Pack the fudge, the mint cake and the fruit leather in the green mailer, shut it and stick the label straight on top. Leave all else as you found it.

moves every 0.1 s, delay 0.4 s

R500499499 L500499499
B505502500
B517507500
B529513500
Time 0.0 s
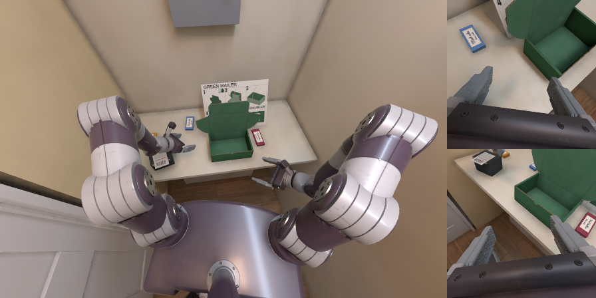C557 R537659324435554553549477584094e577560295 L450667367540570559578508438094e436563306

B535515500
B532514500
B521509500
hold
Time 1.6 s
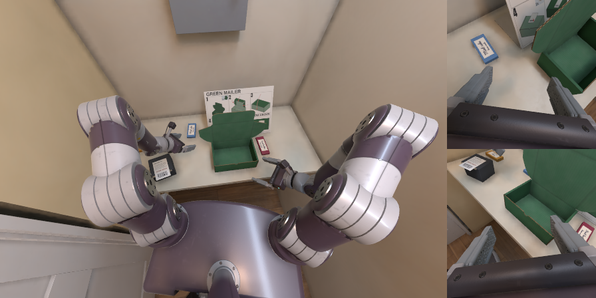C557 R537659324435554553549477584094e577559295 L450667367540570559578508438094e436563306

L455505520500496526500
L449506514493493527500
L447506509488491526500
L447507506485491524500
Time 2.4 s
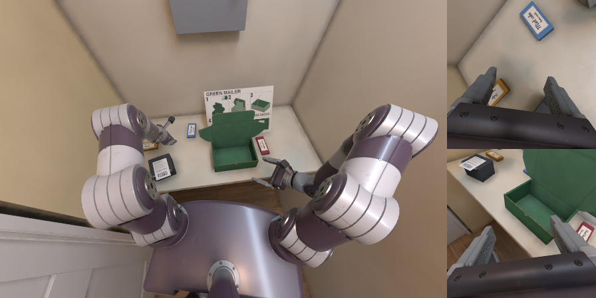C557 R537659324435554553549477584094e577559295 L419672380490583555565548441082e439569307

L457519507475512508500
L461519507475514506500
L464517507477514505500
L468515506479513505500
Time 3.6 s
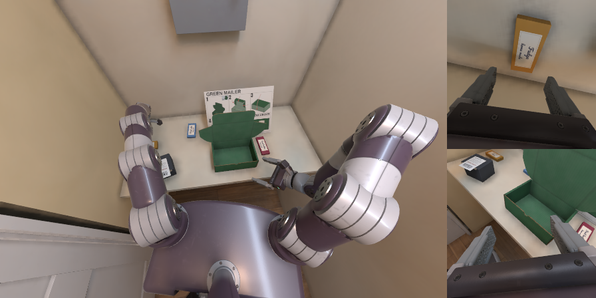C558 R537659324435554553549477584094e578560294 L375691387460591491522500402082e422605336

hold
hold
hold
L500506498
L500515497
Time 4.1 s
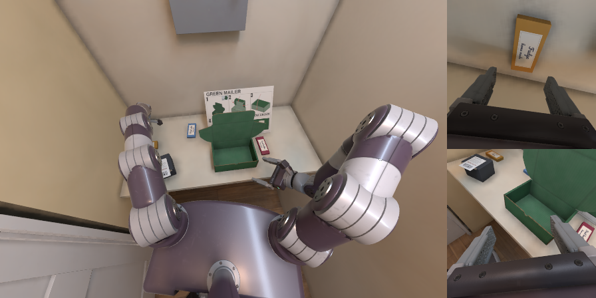C558 R537659324435554553549477584094e577560294 L375690388460591491522500402082e422605336

L499524496
L499529495
L500529496
L500526497
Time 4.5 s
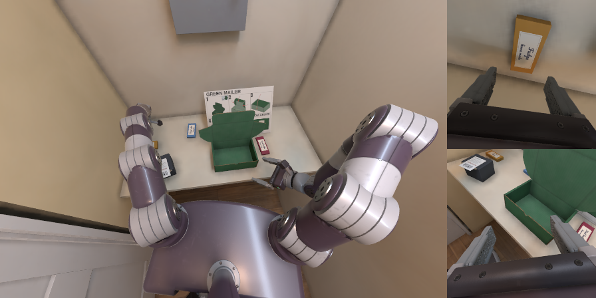C557 R537659324435554553549477584094e577560295 L375693387460591491522500402082e422605336

L500519498
L500513499
L501507499
hold
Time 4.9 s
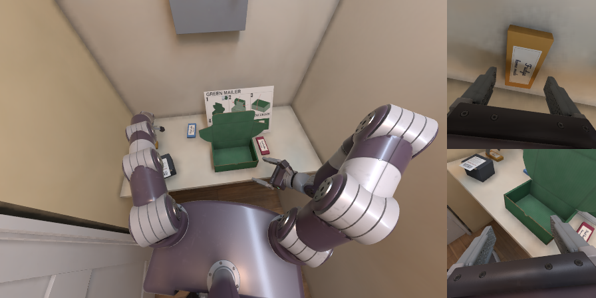C558 R537659324435554553549477584094e577560294 L374705386460591491522500402082e421615336

hold
hold
L500498499500500500464
hold
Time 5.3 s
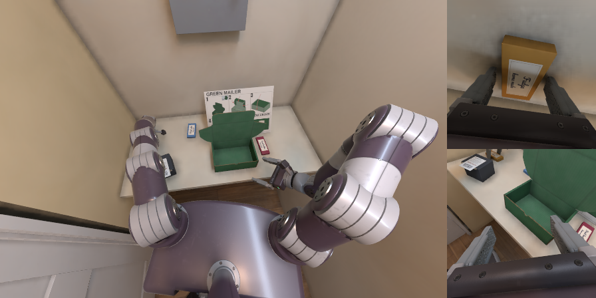C558 R537659324435554553549477584094e577560294 L374711386460591491522500402082e421623336

hold
hold
hold
hold
L501493499
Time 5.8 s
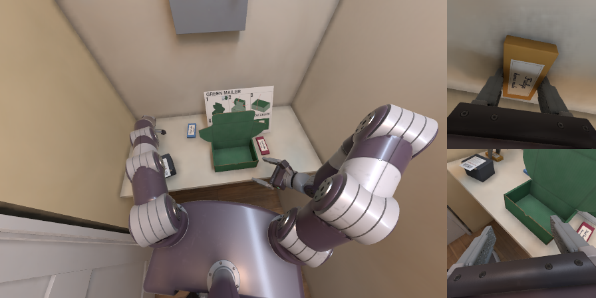C558 R537659324435554553549477584094e577560295 L374710386460591491522500402057e421623336

L501482499
L506470499500504500500
L516463497500510500500
L529463495500518501500
L540469494499526501500
L547474494498530501500e525453489
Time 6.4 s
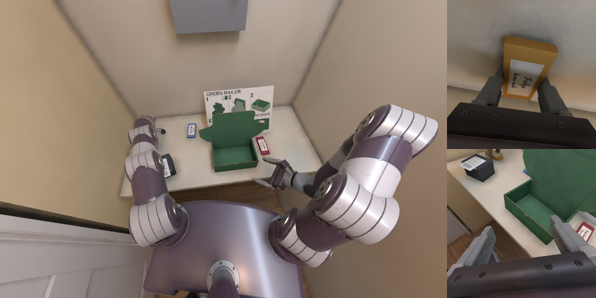C558 R537659324435554553549477584094e578560294 L374707386460591492522500402057e422619336

L549477494498531501500e526461485
L549479493499532501500
L549480491498532501500
L550482489498532501500
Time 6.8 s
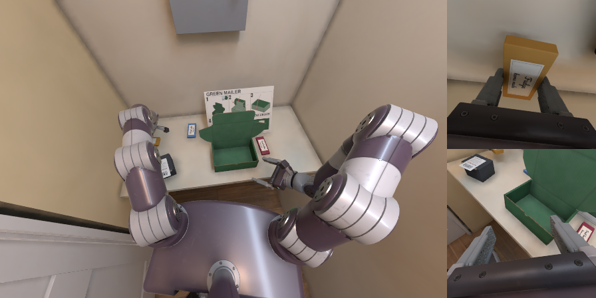C558 R537659324435554553549477584094e578560295 L385693385458590503495501400057e428594334

L551485487498532501500
L552488483497532502500
L553491480497532503500
L554494477497532504500
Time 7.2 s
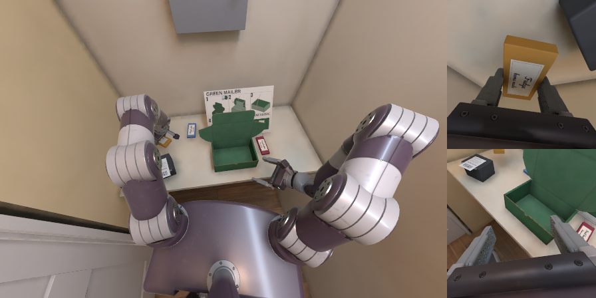C557 R537659324435554553549477584094e577559294 L406684383461590522449499414057e439577327

L554498474496531504500
L554502471496531505500
Re500500501 L553504469496530505500e520500473
Re500500502 L552505469496530505500e519501476
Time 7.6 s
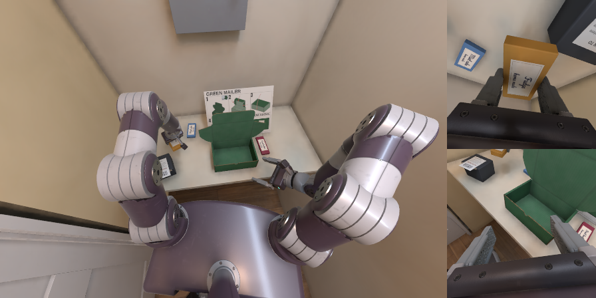C557 R537659324435554553549477584094e577559294 L429678376471589535415493448057e448568317

L553505470495530505500
L554505476495531503500
L555505486496532500500
L555504497496532498500
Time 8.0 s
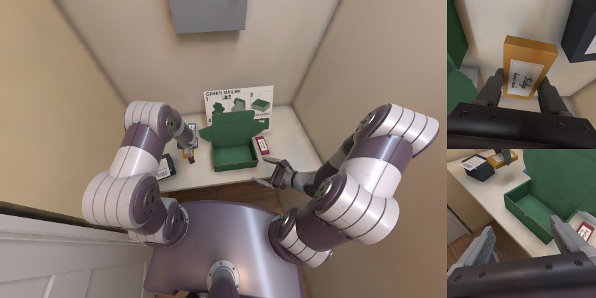C557 R537659324435554553549477584094e577559295 L452678365482589542402484491057e458566305

L555503506496532496500
L554502515495532493500
L553500523495532491500
L550505527495530491500e512516536
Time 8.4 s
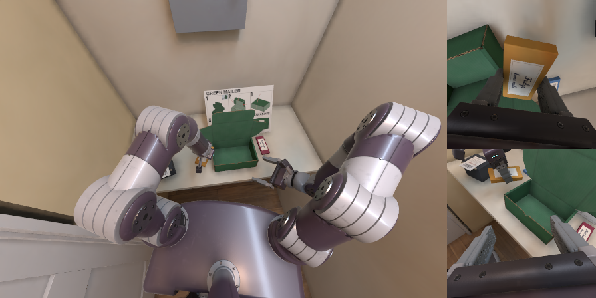C557 R537658324435554553549477584094e577558295 L476680355496591541409480537057e466566301

Re499500500 L546513526496528491500e513525538
L534524520497521493500
L517535510499511495500
L505538504501504497500
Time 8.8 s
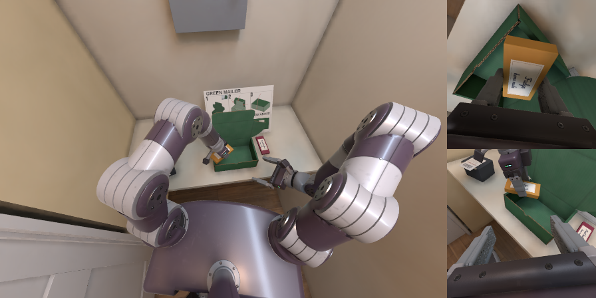C557 R537658324435554553549477584094e577558295 L499682361521593530436490576057e473568311

L500535501
L499529500
L499522500
L499513500
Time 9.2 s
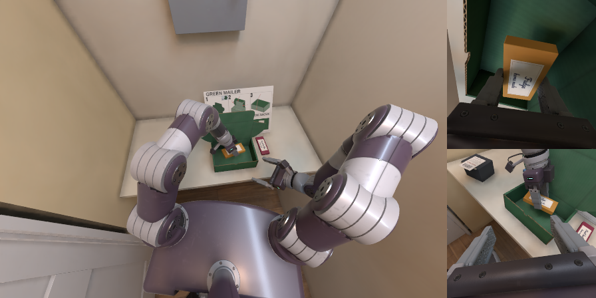C558 R537659324435554553549477584094e577560294 L514694368537592515461500592057e477582324

L499505500
hold
hold
hold
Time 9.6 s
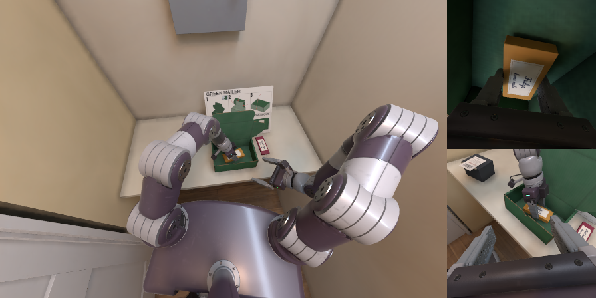C557 R537659324435554553549477584094e577559295 L515708369538591515462500593057e478595326

hold
L498499499
hold
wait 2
R501503506501496494488 L499499499500500500525
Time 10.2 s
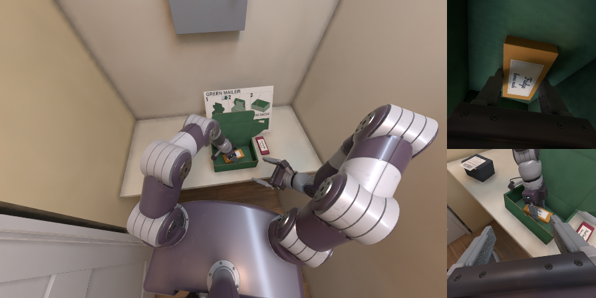C557 R537659324435554553549477584094e577559295 L514709369538591516462500593057e478597326

R504508513502492488500 L499497500
R506511521503487482500 L499488499
R509514527503484477500 L499477499
R511515529504482475500 L497465498
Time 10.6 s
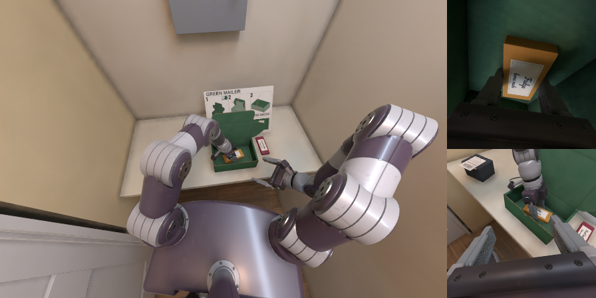C557 R537660324435554553548476584094e577559295 L514709369538591516462500593057e478597326

R511514530505481474500 L493457495499498500500
R511513529506480474500 L479461487497494500500
R512512528507480475500 L464470479494490500500
R512511528507479476500 L454478474492487500500
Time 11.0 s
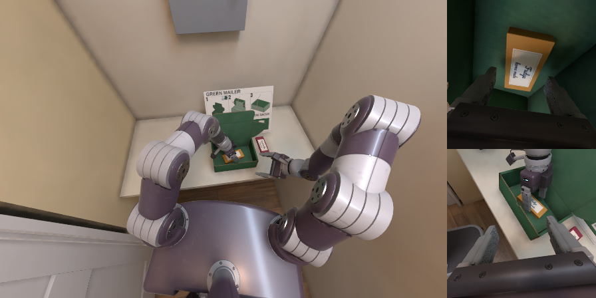C558 R540665335443570543521462590082e570557298 L514702369538591516462500592082e478592325

R511510527508478477500 L449483473492485500500
R511510527508477478500e493504505 L445486479492484501500e471477495
R511509526508476479500e492510511 L443488488491484502500e484487501
R512510527508476480500e494511514 L442491501492483503500
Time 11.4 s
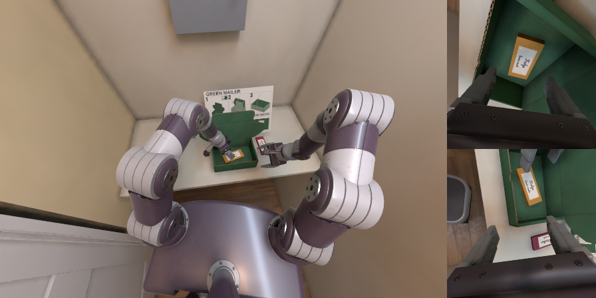C557 R546672348460585534477454586082e562557304 L503687363536592515452504587082e471576320

R512511527508475481500 L442493513493483504500
R512513526507474482500 L445496524494484505500
R512514525507474483500 L449499532496484507500
R512515525507473484500 L454502540498483507500
